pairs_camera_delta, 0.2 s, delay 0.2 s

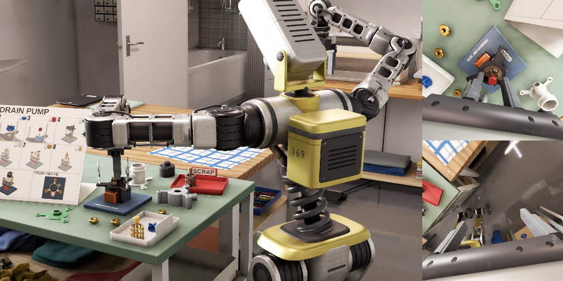R 349 -225 2051, 0 96 27, 85 -14 51, 110. L -279 98 1856, 0 96 27, -11 -27 96, 36. Base. Camera 704, 0 -96 -27

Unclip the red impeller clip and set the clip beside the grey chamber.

R: position x=+0 y=+0 z=+0 | L: position x=+0 y=+0 z=+0 grip=-36 | base forward=+0 left=+0 turn_left=+0.0
